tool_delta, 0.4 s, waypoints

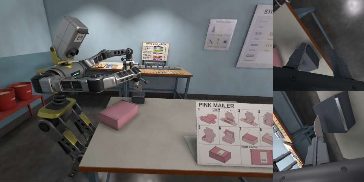R 20 345 970, 9 68 73, -21 73 -65, 0. L -71 314 1228, -1 99 -14, 71 11 70, 50. Base. Camera 541, 1 39 92, 100 -4 0

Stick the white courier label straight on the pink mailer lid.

R480537462476528544500 L500500501 B500500500
